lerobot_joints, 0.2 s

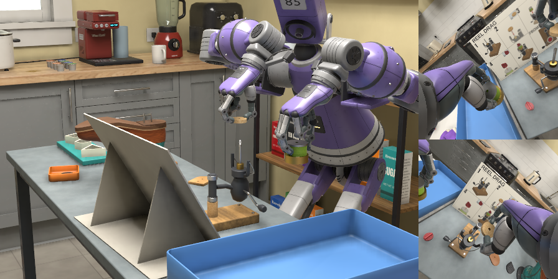R joints 141 -6 -88 64 -112 92 -101, 605 122 245, 0 -1 -100, 98 -20 0, 19, tips 17 23 107, 17 70 108, 6 44 63, -10 42 56. L joints 124 52 -64 72 83 -77 -2, 654 322 231, 0 0 -100, -94 34 0, 36, tips 14 -19 124, 24 -70 125, 6 -70 126, -10 -44 56. Torso joints 299. Base. Camera 1777 1040 575, -74 -63 -24, -65 76 0
{"right_j1.pos": 141.2, "right_j2.pos": -5.9, "right_j3.pos": -87.7, "right_j4.pos": 63.9, "right_j5.pos": -111.7, "right_j6.pos": 91.9, "right_j7.pos": -100.9, "right_grip.pos": 20, "right_thumb_x.pos": 16.5, "right_thumb_y.pos": 22.9, "right_thumb_z.pos": 106.6, "right_index_x.pos": 17.3, "right_index_y.pos": 69.5, "right_index_z.pos": 107.7, "right_middle_x.pos": 6.2, "right_middle_y.pos": 44.4, "right_middle_z.pos": 63.1, "right_ring_x.pos": -10.0, "right_ring_y.pos": 42.4, "right_ring_z.pos": 56.2, "left_j1.pos": 123.7, "left_j2.pos": 52.4, "left_j3.pos": -64.1, "left_j4.pos": 71.9, "left_j5.pos": 82.5, "left_j6.pos": -76.6, "left_j7.pos": -2.3, "left_grip.pos": 37, "left_thumb_x.pos": 14.4, "left_thumb_y.pos": -19.4, "left_thumb_z.pos": 124.4, "left_index_x.pos": 23.5, "left_index_y.pos": -70.3, "left_index_z.pos": 125.0, "left_middle_x.pos": 5.9, "left_middle_y.pos": -69.8, "left_middle_z.pos": 125.6, "left_ring_x.pos": -10.2, "left_ring_y.pos": -43.6, "left_ring_z.pos": 55.6, "t1.pos": 298.7, "forward.pos": 0.0, "left.pos": 0.0, "turn_left.pos": 0.0}

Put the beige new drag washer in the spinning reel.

{"right_j1.pos": 139.2, "right_j2.pos": -6.4, "right_j3.pos": -89.6, "right_j4.pos": 64.7, "right_j5.pos": -113.2, "right_j6.pos": 89.9, "right_j7.pos": -98.7, "right_grip.pos": 4, "right_thumb_x.pos": 16.6, "right_thumb_y.pos": 26.1, "right_thumb_z.pos": 105.1, "right_index_x.pos": 18.0, "right_index_y.pos": 64.4, "right_index_z.pos": 106.3, "right_middle_x.pos": 6.2, "right_middle_y.pos": 44.5, "right_middle_z.pos": 63.1, "right_ring_x.pos": -9.9, "right_ring_y.pos": 41.6, "right_ring_z.pos": 56.7, "left_j1.pos": 123.7, "left_j2.pos": 52.4, "left_j3.pos": -64.1, "left_j4.pos": 71.9, "left_j5.pos": 82.6, "left_j6.pos": -76.7, "left_j7.pos": -2.3, "left_grip.pos": 22, "left_thumb_x.pos": 15.0, "left_thumb_y.pos": -36.4, "left_thumb_z.pos": 121.3, "left_index_x.pos": 22.6, "left_index_y.pos": -62.6, "left_index_z.pos": 123.2, "left_middle_x.pos": 5.7, "left_middle_y.pos": -61.7, "left_middle_z.pos": 123.3, "left_ring_x.pos": -10.1, "left_ring_y.pos": -43.6, "left_ring_z.pos": 55.6, "t1.pos": 298.4, "forward.pos": -0.1, "left.pos": 0.2, "turn_left.pos": 0.0}
